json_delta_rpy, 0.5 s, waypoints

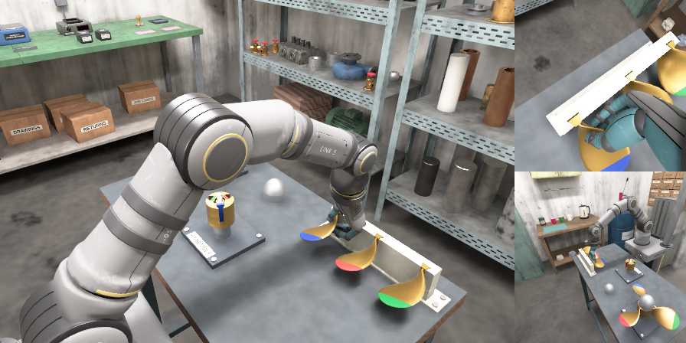R 569 54 66, 4 67 -74, 19 -73 -65, 9, tips 13 28 105, 18 49 106, 3 50 105. Base. Camera 64 -340 589, 51 67 -53, 79 -61 -1

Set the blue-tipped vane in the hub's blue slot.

{"arm": {"position": {"x": 0.0, "y": 0.0, "z": 0.1}, "grip": 0.00, "thumb": {"thumb_x": 0.9, "thumb_y": 13.0, "thumb_z": -3.2}, "index": {"index_x": -0.7, "index_y": -11.7, "index_z": -2.6}, "middle": {"middle_x": -0.1, "middle_y": -6.1, "middle_z": -1.5}}}
